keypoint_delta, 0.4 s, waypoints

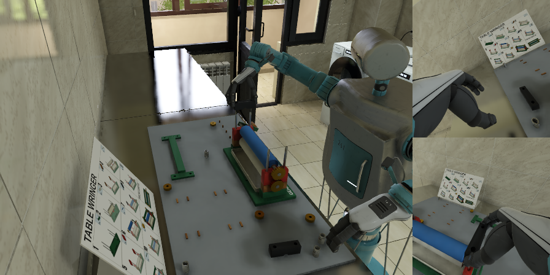R 138 475 1091, 13 87 -48, -97 0 -25, 78, tips 15 2 125, 21 95 126, 4 95 125. L 294 533 465, -22 96 16, 89 14 44, 60, tips 15 -10 124, 21 -84 125, 5 -84 126. Base. Camera 713, -1 50 87, 100 2 0

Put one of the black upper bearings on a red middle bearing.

R500511501486500495514499503t502535496i499477500m500487499 L499500500504501502496499498t500500500m500500500 B500499500
